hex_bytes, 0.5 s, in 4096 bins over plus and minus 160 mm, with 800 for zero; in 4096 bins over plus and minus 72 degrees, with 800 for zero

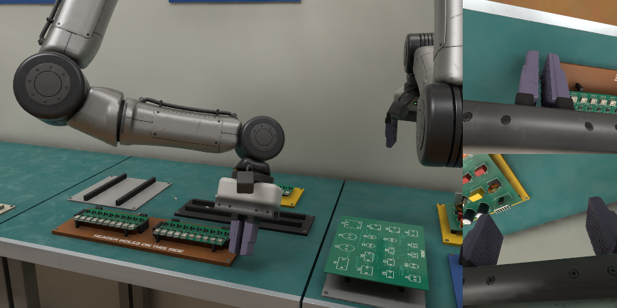R 364 234 868, 8 99 11, -83 0 56, 94. L 17 350 664, -16 90 -41, -94 -1 34, 8. Base. Camera 1186, 0 28 96, 100 0 0

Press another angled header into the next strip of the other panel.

8008008008008008000006836B976D811B60808E9D800800800
